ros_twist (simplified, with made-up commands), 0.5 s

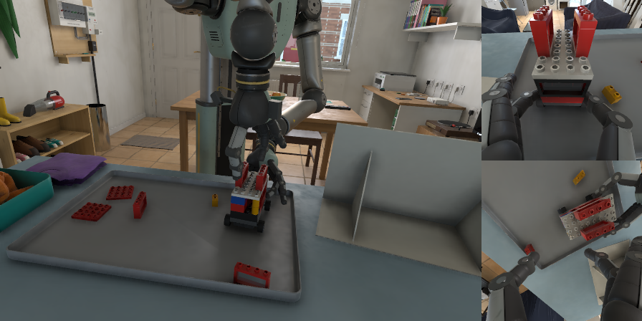R 561 -325 192, -4 8 -100, -40 91 9, 73, tips 0 -46 145, 23 103 129, 0 45 147, -23 100 132. L 452 -222 48, 62 -65 -44, -74 -67 -7, 58, tips 0 40 145, 23 -77 145, 0 -36 147, -23 -78 145. Base. Camera 984 -638 410, -76 52 -38, 54 84 6

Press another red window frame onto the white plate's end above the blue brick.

right_twist: {linear: {x: 0.052, y: -0.025, z: -0.029}, angular: {x: -0.01, y: -0.01, z: 0.69}}
right_gripper: {position: 0.074}
right_thumb: {thumb_x: 0.000, thumb_y: 0.000, thumb_z: 0.000}
right_index: {index_x: 0.000, index_y: 0.000, index_z: 0.000}
right_middle: {middle_x: 0.000, middle_y: 0.000, middle_z: 0.000}
right_ring: {ring_x: 0.000, ring_y: 0.000, ring_z: 0.000}
left_twist: {linear: {x: 0.000, y: 0.000, z: 0.000}, angular: {x: 0.00, y: 0.00, z: 0.00}}
left_gripper: {position: 0.043}
left_thumb: {thumb_x: 0.000, thumb_y: 0.000, thumb_z: 0.000}
left_index: {index_x: 0.000, index_y: 0.000, index_z: 0.000}
left_middle: {middle_x: 0.000, middle_y: 0.000, middle_z: 0.000}
left_ring: {ring_x: 0.000, ring_y: 0.000, ring_z: 0.000}
cmd_vel: {linear: {x: 0.000, y: 0.000}, angular: {z: 0.000}}
